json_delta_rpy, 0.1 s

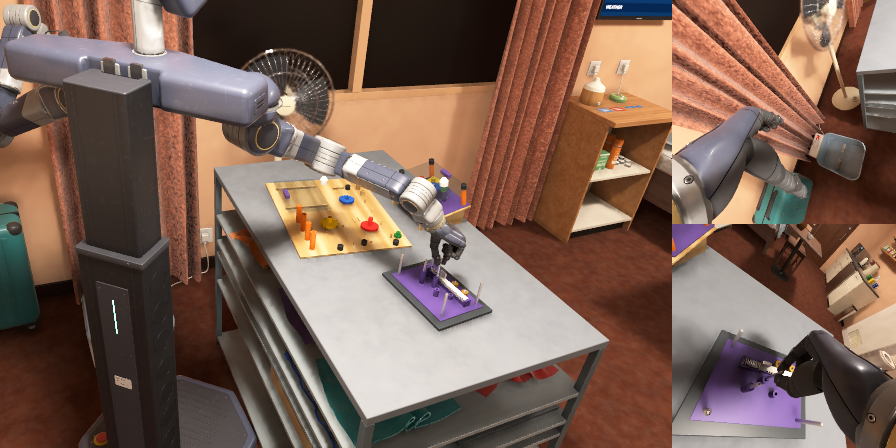R 262 -673 103, 0 0 -100, 54 -84 0, 0, tips 15 38 124, 16 54 126, 6 44 66, -10 41 60, -22 41 54. L 367 494 325, 0 0 -100, -100 0 0, 96, tips 15 12 123, 21 -106 124, 4 -106 125, -13 -107 122, -28 -104 102. Base. Camera -1013 -669 924, 84 19 -52, 28 -96 10

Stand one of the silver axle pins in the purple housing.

{"right": {"position": {"x": -0.4, "y": 0.4, "z": -1.1}}}
